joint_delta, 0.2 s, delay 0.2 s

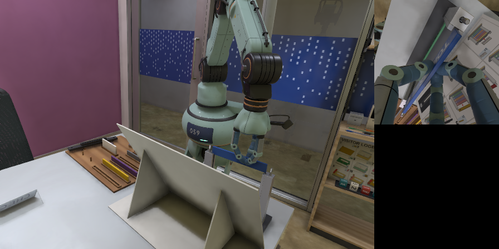R joints -37 34 91 -3 51 46, 414 331 195, -4 1 -100, 99 -12 -4, 1, tips 0 -13 146, 5 4 146, -5 4 146. Torso joints 282. Base. Camera 994 461 491, -82 -47 -34, -52 85 7

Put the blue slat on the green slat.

R500507503499489501512t500518490i479487483m521487483
